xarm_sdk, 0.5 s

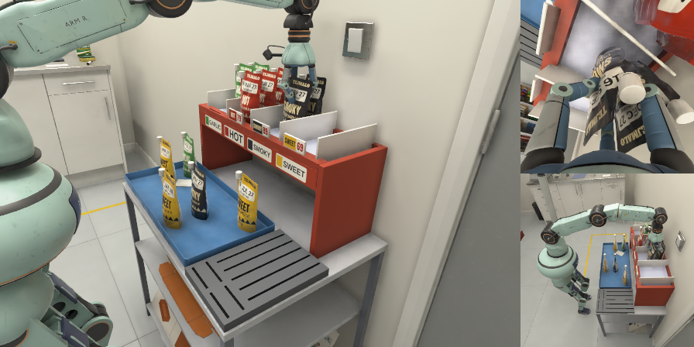R 686 -70 356, 1 -3 -100, 100 5 1, 17, tips 0 -18 146, 13 7 146, -14 9 145. Base. Camera 57 -773 571, 52 73 -44, 82 -58 2
arm.set_servo_cartesian([685.7, -70.1, 355.8, 179.3, 2.0, 92.9])
arm.set_gripper_position(101)
arm.move_thumb(0.0, -18.2, 146.3)
arm.move_index(12.7, 7.3, 145.7)
arm.move_middle(-13.8, 8.8, 145.1)
base.move(0.0, 0.0, 0.0)

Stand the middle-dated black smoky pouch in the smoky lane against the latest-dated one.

arm.set_servo_cartesian([685.8, -69.7, 356.0, 179.3, 2.0, 92.9])
arm.set_gripper_position(331)
arm.move_thumb(0.0, -34.8, 146.5)
arm.move_index(31.5, 18.5, 146.5)
arm.move_middle(-30.3, 17.8, 146.3)
base.move(0.1, 0.1, 0.0)
